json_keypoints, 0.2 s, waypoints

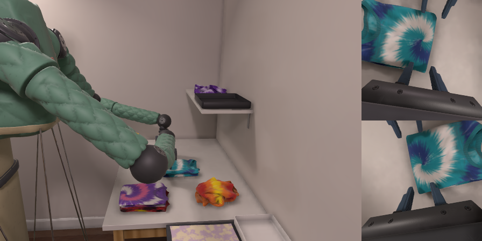R 615 212 839, 4 37 -93, 100 -9 0, 42. L 629 361 841, -3 -37 -93, -100 9 0, 42. Base. Camera 442 -1068 1472, 19 94 -27, 98 -19 2
{"right": {"points": [610.9, 167.6, 950.8, 584.5, 214.9, 839.4, 645.9, 209.6, 839.6]}, "left": {"points": [632.6, 405.3, 951.8, 598.0, 363.2, 840.6, 659.3, 357.9, 840.6]}, "base": [0.0, 0.0, 0.000]}

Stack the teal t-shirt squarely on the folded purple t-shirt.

{"right": {"points": [611.0, 168.7, 947.2, 584.5, 216.1, 835.8, 645.9, 210.7, 836.0]}, "left": {"points": [632.1, 404.5, 949.1, 597.5, 362.3, 837.9, 658.8, 357.0, 837.9]}, "base": [0.0, 0.1, 0.000]}
